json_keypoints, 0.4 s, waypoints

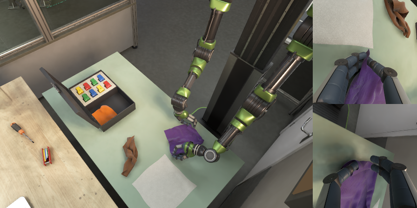R 392 0 885, -30 66 -68, -28 62 73, 26, tips 0 -22 146, 12 21 147, -12 21 146. L 616 69 885, 43 -44 -79, -11 -89 44, 0, tips 0 6 147, 12 -4 148, -12 -5 148. Base. Camera 1023 285 2084, -40 -39 -83, -73 68 3
{"right": {"points": [428.1, -79.5, 967.0, 398.4, -14.1, 868.2, 385.5, 14.4, 901.5], "thumb": [0.0, -21.8, 145.7], "index": [11.5, 20.9, 146.6], "middle": [-11.5, 21.2, 146.5]}, "left": {"points": [564.8, 121.6, 979.2, 615.3, 59.6, 889.1, 617.6, 77.4, 880.4], "thumb": [0.0, 6.4, 146.6], "index": [11.5, -4.5, 147.6], "middle": [-11.5, -5.2, 148.3]}, "base": [0.0, 0.0, 0.000]}

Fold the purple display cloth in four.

{"right": {"points": [433.7, -80.6, 963.2, 401.6, -11.1, 869.4, 392.4, 8.6, 892.5], "thumb": [0.0, -13.1, 145.7], "index": [11.5, 14.2, 146.6], "middle": [-11.5, 14.4, 146.5]}, "left": {"points": [564.2, 121.8, 979.0, 615.3, 60.1, 889.1, 617.5, 78.1, 880.2], "thumb": [0.0, -2.0, 142.9], "index": [11.5, 2.0, 145.0], "middle": [-11.5, 3.6, 144.5]}, "base": [0.0, 0.2, 0.000]}
